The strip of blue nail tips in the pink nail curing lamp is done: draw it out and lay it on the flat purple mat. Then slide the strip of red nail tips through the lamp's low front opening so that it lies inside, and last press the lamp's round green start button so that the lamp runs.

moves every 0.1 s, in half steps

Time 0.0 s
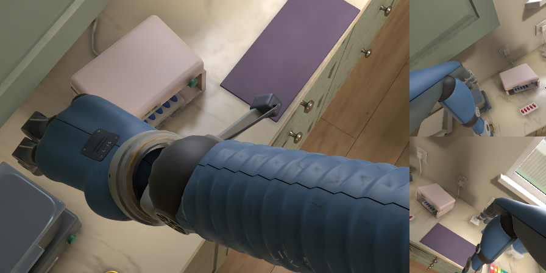C568 R562722417500600500418500557154t526483696i537667699m507668700r478668694e647568367 L477704321500600500582500443153t526517696i537333698m507332700r478331694e569566250

R502498498 L502496498
Li499500500m500503500
L502496500i496500500m500531498r500517502
R504496501 Li493500499m501570477r500566490
R504496501 Li491500499m503587440r502594454
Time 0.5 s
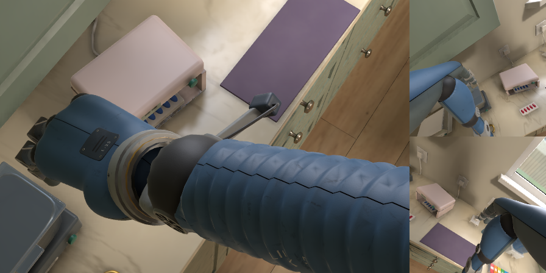C568 R562722417500600500418500557154t526483696i537667699m507668700r478668694e647568367 L477704321500600500582500443132t526517696i532334698m508385688r478376692e569566250

Lm503563432r504581417
Lm503528451r504538425
Lm501506480r502508458
Lm500502490
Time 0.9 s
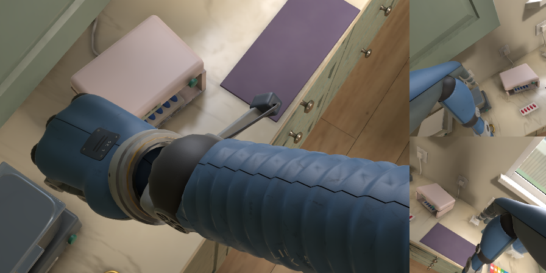C568 R562722417500600500418500557154t526483696i537667699m507668700r478668694e647568367 L477704321500600500582500443110t526518696i527333697m511430627r482435609e569566250

Lm500500493r500500497
hold
Lm500500498
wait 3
R514494512 L508506503504494501500t500493502i500515502
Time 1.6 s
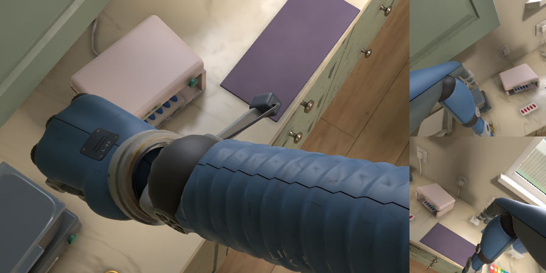C568 R562722417500600500418500557154t526483696i537667699m507668700r478668694e647568367 L477704321500600500582500443110t526518696i527333697m510430620r482435607e569566250

R528492527 L513516508508488501500t500489502i500519502
R547488548 L524532516512480502500t500489501i500517501
R559486562 L531544523516474503500t500488500i500513500
R566484569 L536554530518466501500t500490499i500506500
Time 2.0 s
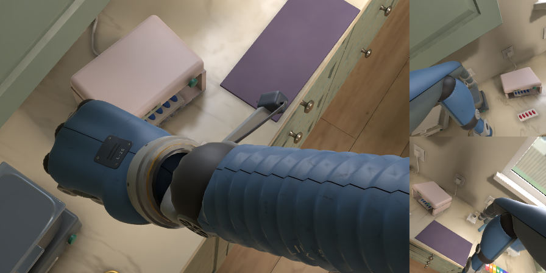C568 R567721422500600500418500557154t526483696i537667699m507668700r478668694e654567374 L479708323500600506587503450089t527506698i527353699m510430620r482435607e571567256

R564484567 L535560532520464501500t500488500i500506500
R552488555 L535562532522462501500t500497500i500505500m500500499
R536490538 L536564528522462501500t500487501i500515500m500500496r500500497
R519492519 L536564526522462501500t500498500i500502500m500500499r500501500
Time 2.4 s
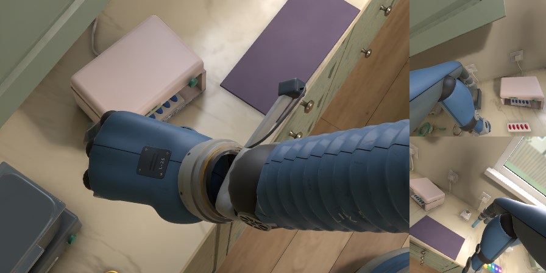C568 R578719435500600499418500557154t526483696i537667699m507668700r478668694e665566384 L486721331495598521597510476071t527495698i527364700m510430619r482435606e574571271

L536564528522462501500t500487500i500508500m500500498r500500498
L536566530522462501500t500501499i500491500m500500502r500500502e495554584
L538566530522462501500e473556565
L538566530522462501500e452558547
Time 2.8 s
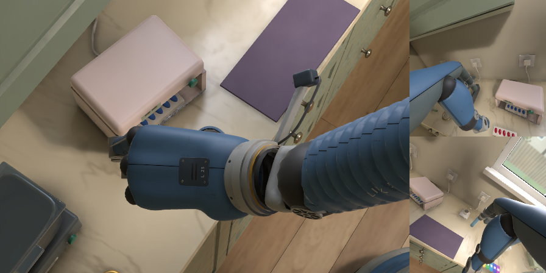C568 R579718436500600500418500557154t526483696i537667699m507668700r478668694e665566384 L492732338487594533599513502066t527488698i527362700m510430619r482435606e575580286

L538566528522464500500t500502500e435562536
L536568530522464500500e419570528
L531566531524464500500e403580521
L527568533524464500500e405590523
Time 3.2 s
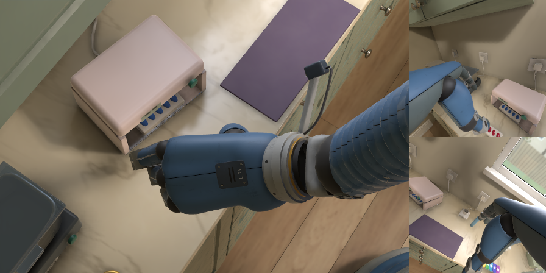C568 R579718436500600500418500557154t526483696i537667699m507668700r478668694e665566383 L497743343478589540596513525070t527490698i527360700m510430619r482435607e563591292

L523570536524464500500e407600526
L519580544525464498500e417616535
L516590549524466500500e436628548
L510594552524468500500e437638543
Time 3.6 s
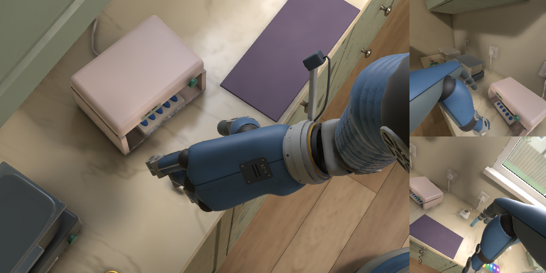C568 R579718436500600500418500557154t526483696i537667699m507668700r478668694e665566383 L500756351466582545587508549070t527490698i527359700m510430619r482435607e550610299

L504590551522472500500e446636536
L498570540518476501500e458610524
L498550528514484500500e478580521
L500526514
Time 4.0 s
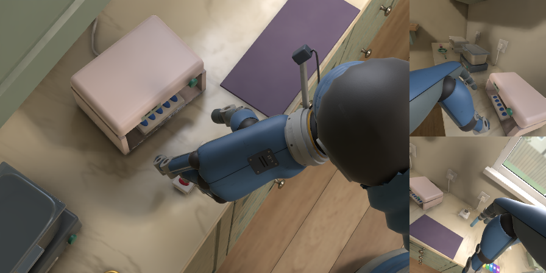C568 R579719436500600500418500557154t526483696i537667699m507668700r478668694e665566383 L500772360457577547576502565070t527490698i527359700m510430619r482435607e544630305

hold
hold
hold
hold
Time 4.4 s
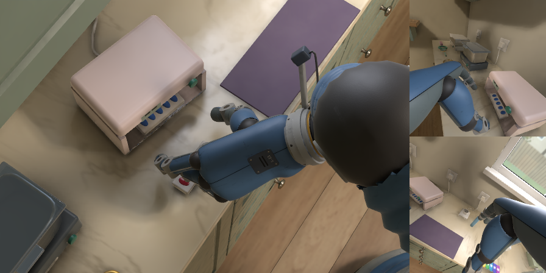C568 R579718436500600500418500557154t526483696i537667699m507668700r478668694e665565383 L500774361456575549575501567070t527490698i527359700m510430619r482435607e543632306

hold
hold
R501494496 L500496498
R501492494 L501494496
hold
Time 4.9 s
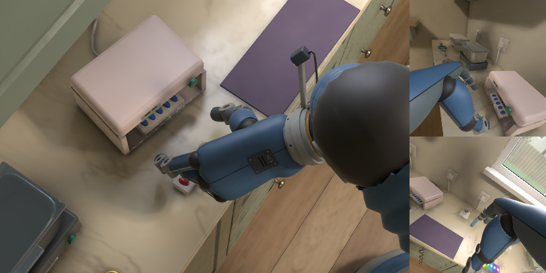C568 R579718436500600500418500557154t526483696i537667699m507668700r478668694e665565383 L500774361456576549575500566070t527490698i527359700m510430619r482435607e543632305

hold
hold
hold
L490504511
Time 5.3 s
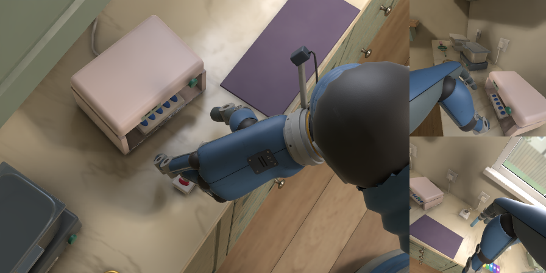C568 R579718435500600500418500557154t526483696i537667699m507668700r478668694e665565383 L500774361456576549575500566070t527490698i527359700m510430619r482435607e543631305

L478510523500498500500
L466516537
L459518544
L461516544
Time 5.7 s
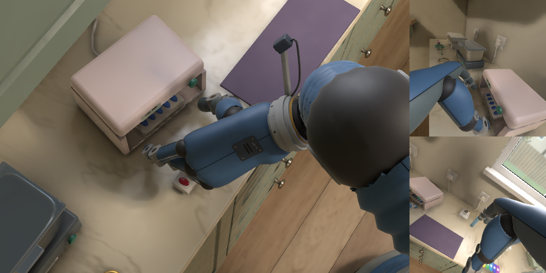C568 R579718436500600500418500557154t526483696i537667699m507668700r478668694e665565383 L494778368456576548574501567070t527490698i527359700m510430619r482435607e542636307

L466512537
L471506532
L474504526
L481504519
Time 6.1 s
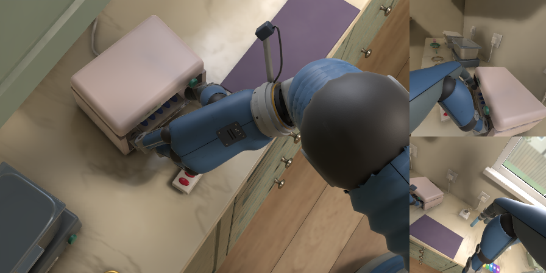C568 R579718435500600500418500557154t526483696i537667699m507668700r478668694e665565382 L488780375456576548574501567070t527490698i527359700m510430619r482435607e542641308

L488508510
L495506503
hold
L500496498502500500500
hold
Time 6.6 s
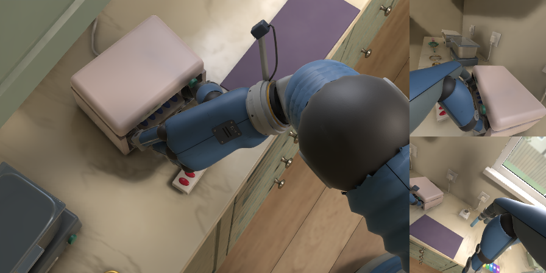C568 R579718435500600500418500557154t526483696i537667699m507668700r478668694e665565383 L487781376456576548574500567070t527490698i527359700m510430619r482435607e542643308

hold
L501498496t500499500i500501500
L501500496
L501502496
L500502498
L500502498t499499500
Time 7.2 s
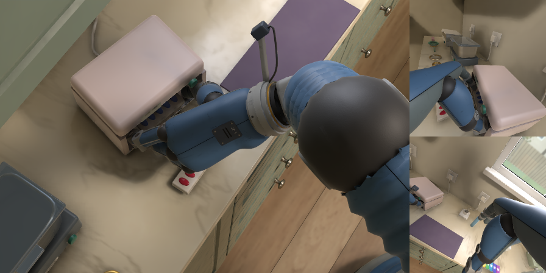C568 R579718435500600500418500557154t526483696i537667699m507668700r478668694e665565383 L487781376456575549574500567069t527490698i527360700m510430619r482435607e541643308

L500496498i499501500
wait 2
Lt499499500
Lt498499501
hold
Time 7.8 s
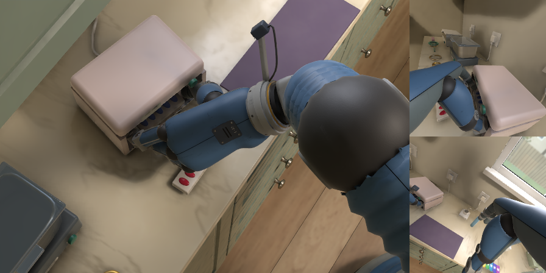C568 R579718435500600500418500557154t526483696i537667699m507668700r478668694e665565383 L487781376456576549574500567068t527490698i526361700m510430619r482435607e541643308

Li500501500
Lt498499500
Lt499494499i500505500
Lt499491499i500505500
Lt500492499i501505500
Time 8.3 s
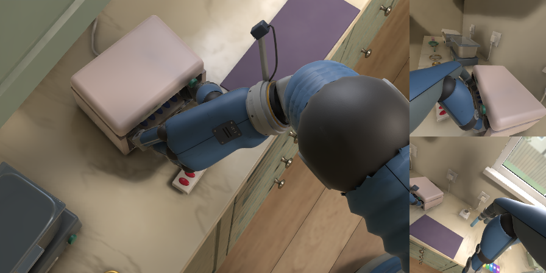C568 R579718435500600500418500557154t526483696i537667699m507668700r478668694e665565383 L487781376456576549574500567063t527486698i526364700m510430619r482435607e541643308

Lt500501500i501503500r500500499
Lt500497500i501508500m500500497r500500497
Lt500493500i501511500m500501495r500500495
L503494494t500490500r500500495
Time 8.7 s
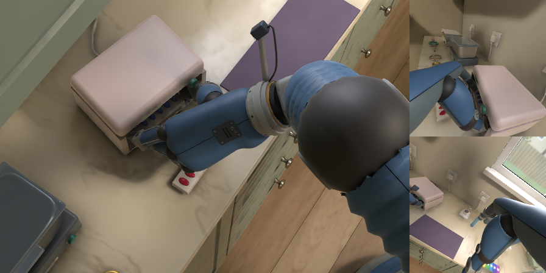C568 R579718435500600500418500557154t526483696i537667699m507668700r478668694e665565383 L487781376456576549574500567063t527487698i527366700m510430617r482435604e541643308

L508488489t500488500i501512500m501500495r500500495
L516480478m501500495r500500495
L525474470t500488500i500512500m500500495r500499495
L533474461m500500495r500499496
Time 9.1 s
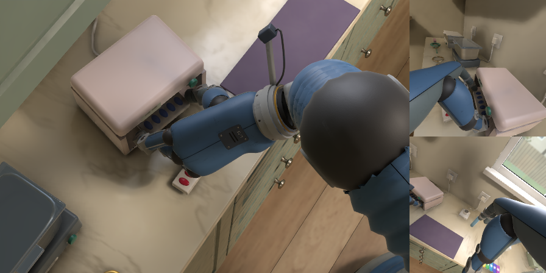C568 R579718435500600500418501557154t526483696i537667699m507668700r478668694e665565383 L490778372456575549574500567062t527486698i526366700m511431610r482435597e542640307

L537472459m500500495r500499496
L532474463m500500495r500499496
L527478470m500500495r500499496
L517486480
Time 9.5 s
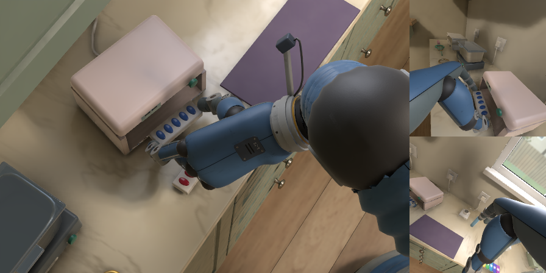C568 R579718435500600500418500557154t526483696i537667699m507668700r478668694e665565383 L496774366456575549574500567062t527486698i526366700m511430603r482433592e542634305

Lm500498497r500498498
hold
hold
L517494507
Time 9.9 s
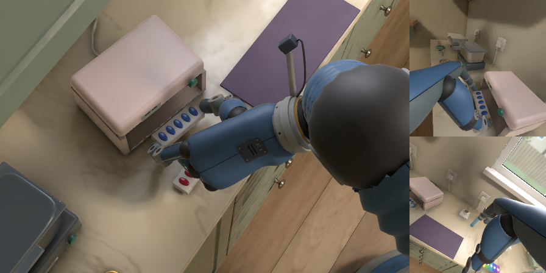C568 R579718436500600500418500557154t526483696i537667699m507668700r478668694e665565383 L496774366456576549574500567063t527486698i526366700m511429601r482432590e542633305

L535492520e499518506
L561490538500498500500e500532512
L579490551500496500500e497550516
L595496562500492500500e506568527
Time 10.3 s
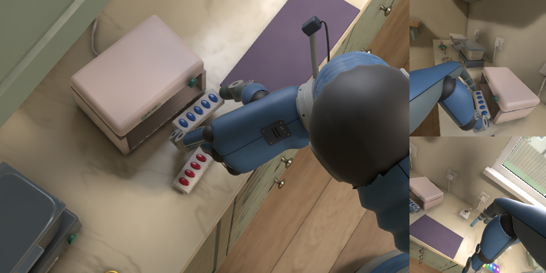C568 R579718435500600500418500557154t526483696i537667699m507668700r478668694e665565383 L505772372456576548573500568063t527486698i526366700m511429601r482431590e543636307

L602500569502488500500e505596531
L606504572502486500500e511610534
L606506570504486501500e528606541
L603508567504486501500e540606543
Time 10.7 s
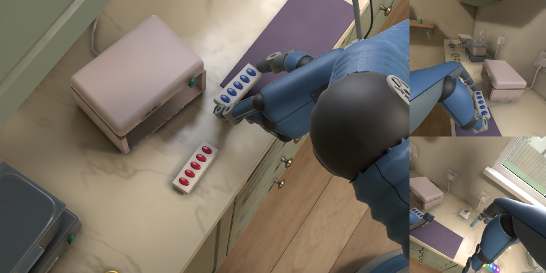C568 R579718436500600500418500557154t526483696i537667699m507668700r478668694e665565383 L526773386451577542566501575063t527486698i526366700m511429601r482432590e546652313

L595510562504488503500e554594545
L579518551504490503500
L559526538
L537534522506500501500
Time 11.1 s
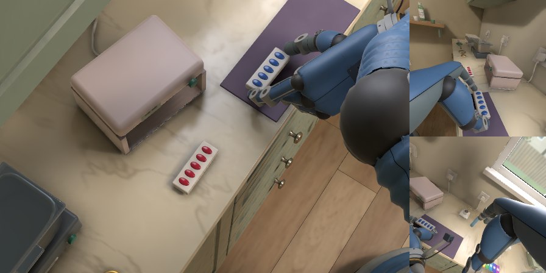C568 R579718436500600500418500557154t526483696i537667699m507668700r478668694e664565382 L539777395447576538560502580063t527486698i526366700m511429601r482432590e556666321

L520534511t500491500i501508500
L510522504t500497500i500503500
Lt500501500i500499500
Lt500502500i500498500
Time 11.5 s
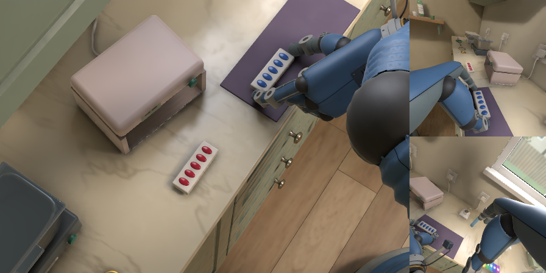C568 R579718435500600500418500557154t526483696i537667699m507668700r478668694e664565382 L541781396447575540561500579065t527487698i526365700m511429601r482432590e559670323

Lt500504500i500497500
Lt500504500i500496500
Lt499507500i500493500m500501508r500502507
Lt500505500m500503511r500504510
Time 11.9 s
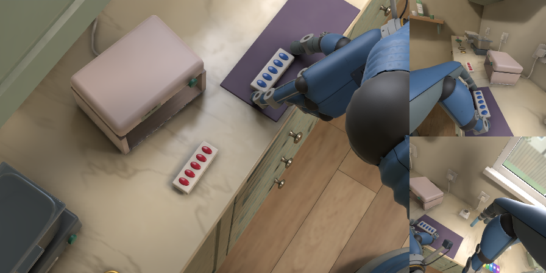C568 R579718436500600500418500557154t526483696i537667699m507668700r478668694e665565382 L541781397448575540561500579072t527493698i526359700m511430605r482433594e559670323

L501498496t500503500i501497500m500503512r500504511
Lm500500510r500501509
Lt500499500m500499507r500500506
Lm500498505
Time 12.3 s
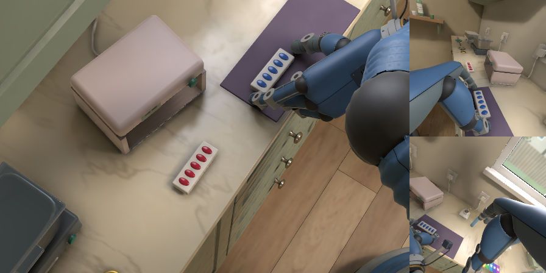C568 R579718435500600500418500557154t526483696i537667699m507668700r478668694e665565382 L541781396448575540561500579074t527494698i527357700m511431617r482435605e559670323

Lt499499500r500500502
hold
Lt499499500
Lt499498500
L501494496t499499500i500499500
L503480496
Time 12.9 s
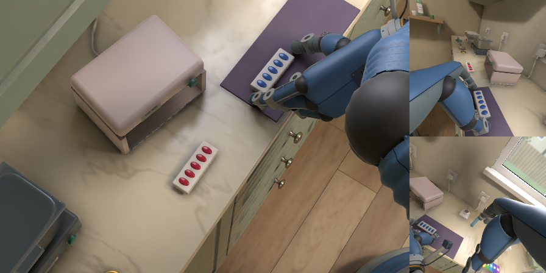C568 R579718436500600500418500557154t526483696i537667699m507668700r478668694e664565382 L541781396448575540561500579074t526493698i527357700m511430619r482435606e559670323

L501464492
L494452475
L479454454502498502500t500501500
L461470429
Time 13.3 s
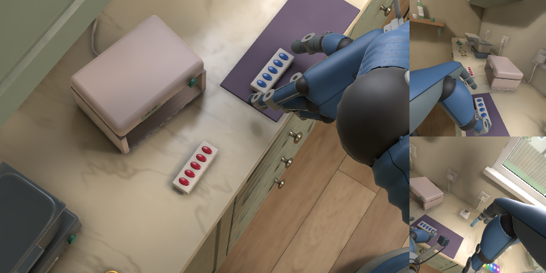C568 R579718436500600500418500557154t526483696i537667699m507668700r478668694e665565383 L539773391447575541561500579074t526494698i527357700m511430619r482435606e555664320

L445486410501498504500
L437498399501498504500
L436500395501498504500
L436500395501498504500
